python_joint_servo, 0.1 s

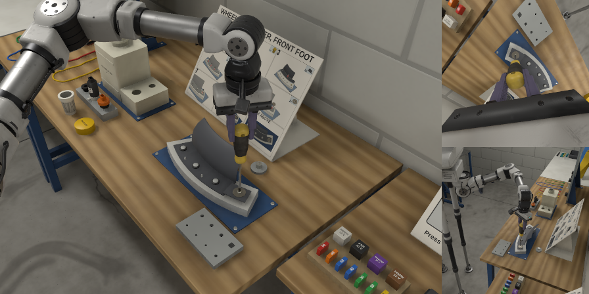R joints -15 109 88 97 71 90 -120, 659 -299 223, 1 0 -100, -62 79 -1, 31. Torso joints 682. Base. Camera 1 -598 814, 67 35 -66, 46 -89 0
arm.servo_j([-0.259, 1.910, 1.529, 1.687, 1.236, 1.570, -2.101])
arm.gripper.move(0.031)
torso.move(0.682)
base.move(0.000, 0.000, 0.000)

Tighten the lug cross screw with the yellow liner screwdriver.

arm.servo_j([-0.253, 1.861, 1.503, 1.687, 1.279, 1.607, -1.605])
arm.gripper.move(0.022)
